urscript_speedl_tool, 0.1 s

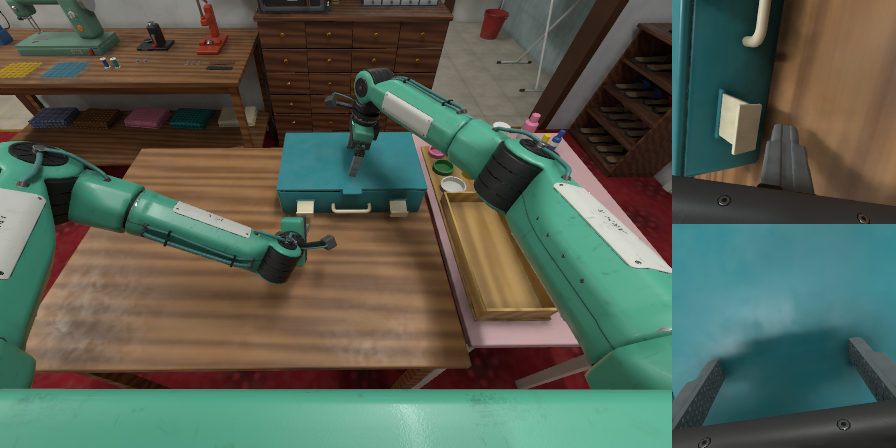R 45 521 649, -21 98 0, -1 0 100, 109. L -82 600 458, 14 57 81, 0 81 -58, 0. Base. Head 0 52. Camera 635, 0 79 62, 100 0 0

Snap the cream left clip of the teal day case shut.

speedl(in_tool([0.000, 0.000, 0.000, 0.00, 0.00, 0.00]), a=5) # right
rq_move(0) # right
speedl(in_tool([-0.014, -0.016, 0.058, 0.00, 0.00, 0.00]), a=5) # left
rq_move(254) # left
set_base([0.000, 0.000, 0.00])
set_head([0.00, 0.00])
